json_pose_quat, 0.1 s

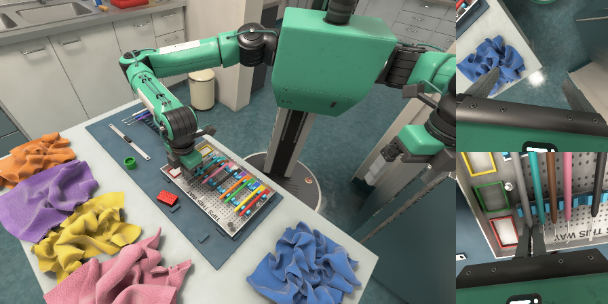R 489 -359 29, 1 0 -100, 51 86 0, 4. L 540 127 251, 0 0 -100, -25 97 1, 110. Base. Camera 883 -165 598, -67 -12 -73, -22 97 5
{"right": {"position": [0.489, -0.359, 0.029], "rotation": [0.002, 0.264, 0.965, 0.002], "gripper": 0.004}, "left": {"position": [0.540, 0.127, 0.251], "rotation": [0.002, 0.126, -0.992, -0.003], "gripper": 0.110}, "base": [0.000, 0.000, 0.000]}

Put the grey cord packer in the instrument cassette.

{"right": {"position": [0.489, -0.358, 0.029], "rotation": [0.002, 0.267, 0.964, 0.002], "gripper": 0.009}}
